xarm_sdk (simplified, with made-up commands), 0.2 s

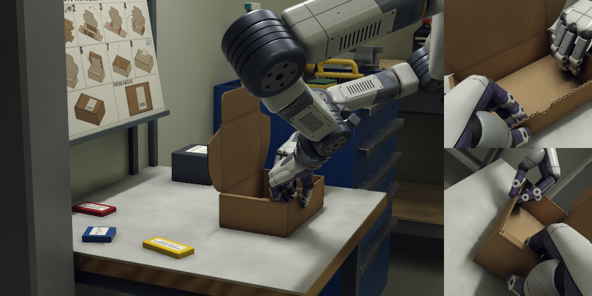R 418 -102 30, 0 20 -98, 1 98 20, 4, tips 16 41 122, 21 60 125, 4 61 124, -12 62 120, -27 64 109. L 369 54 53, -10 -39 -91, -98 18 3, 0, tips 16 -38 124, 22 -54 125, 5 -51 125, -12 -50 121, -26 -51 109. Base. Camera -64 1410 477, 40 -89 -22, -91 -41 1
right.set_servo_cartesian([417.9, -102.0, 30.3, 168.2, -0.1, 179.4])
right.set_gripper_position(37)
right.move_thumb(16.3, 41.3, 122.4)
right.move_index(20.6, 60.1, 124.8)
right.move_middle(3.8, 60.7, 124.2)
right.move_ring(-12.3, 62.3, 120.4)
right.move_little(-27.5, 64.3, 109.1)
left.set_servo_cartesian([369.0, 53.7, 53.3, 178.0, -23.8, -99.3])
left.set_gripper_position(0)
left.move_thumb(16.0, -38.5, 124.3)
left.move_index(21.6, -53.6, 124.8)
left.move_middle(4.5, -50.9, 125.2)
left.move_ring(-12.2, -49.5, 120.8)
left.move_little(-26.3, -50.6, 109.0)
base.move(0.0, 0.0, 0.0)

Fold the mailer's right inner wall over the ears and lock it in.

right.set_servo_cartesian([417.9, -98.5, 28.9, 178.1, 0.2, 179.4])
right.set_gripper_position(0)
right.move_thumb(18.5, 62.0, 112.7)
right.move_index(19.8, 45.3, 119.7)
right.move_middle(4.6, 52.7, 121.3)
right.move_ring(-12.3, 60.4, 120.4)
right.move_little(-28.3, 63.7, 109.1)
left.set_servo_cartesian([369.1, 55.8, 49.4, 177.6, -24.6, -98.4])
left.move_thumb(16.9, -49.0, 120.6)
left.move_index(21.3, -51.3, 123.9)
left.move_middle(4.5, -46.3, 123.0)
left.move_ring(-12.1, -49.1, 120.6)
left.move_little(-33.2, -49.9, 109.3)
base.move(0.0, 0.2, 0.0)
